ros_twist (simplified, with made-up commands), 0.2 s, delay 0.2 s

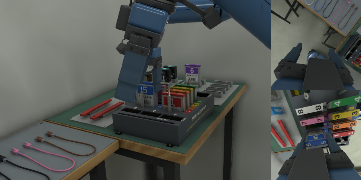R 608 31 118, 0 0 -100, -100 0 0, 70. L 424 369 237, 31 14 -94, 41 -91 0, 94. Base. Camera 181 714 352, 54 -79 -29, -83 -55 -7

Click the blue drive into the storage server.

right_twist: {linear: {x: -0.004, y: -0.003, z: -0.067}, angular: {x: 0.00, y: 0.00, z: 0.00}}
right_gripper: {position: 0.060}
left_twist: {linear: {x: 0.000, y: 0.000, z: 0.000}, angular: {x: 0.00, y: 0.00, z: 0.00}}
left_gripper: {position: 0.094}
cmd_vel: {linear: {x: 0.000, y: 0.000}, angular: {z: 0.00}}
